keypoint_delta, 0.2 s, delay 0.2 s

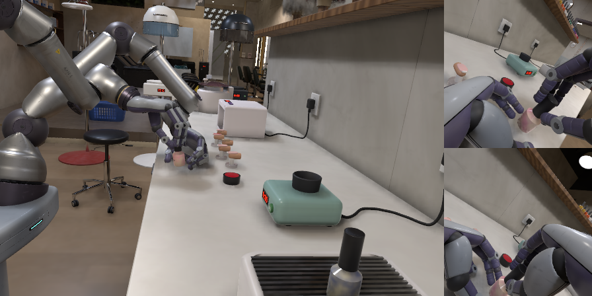R -100 220 856, 47 88 -13, 85 -48 -21, 14, tips 17 35 136, 24 65 137, 6 64 138, -13 61 134. L -91 275 873, -28 44 -85, -95 0 31, 49, tips 16 -19 137, 25 -84 138, 5 -85 138, -11 -28 79. Camera 303, 2 26 97, 100 -8 0

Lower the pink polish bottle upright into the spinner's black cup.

R545436468497499504475514511t501511497i499495498m500496498r500500500 L492464557490500504512500496t500506500i500494499m500495500r500498509
